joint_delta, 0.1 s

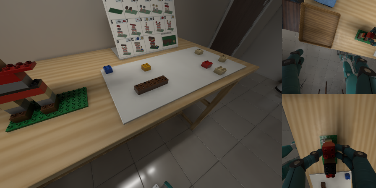R joints 111 11 -83 57 98 -83 83, 501 123 914, 0 0 -100, 97 -25 0, 28, tips 0 -23 145, 12 22 147, -12 22 147. L joints 107 94 -68 96 -71 106 -60, 441 400 1123, 0 0 -100, 0 -100 0, 126, tips 0 75 145, 12 -74 147, -12 -74 147. Torso joints 454. Base. Head -39 46. Camera 169 -51 999, 54 -44 -72, -63 -78 0

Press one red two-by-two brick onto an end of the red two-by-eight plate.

R504503503504502495502504t500498499i500502499m500502499 L501500500500500500500500 B500500500 E501500
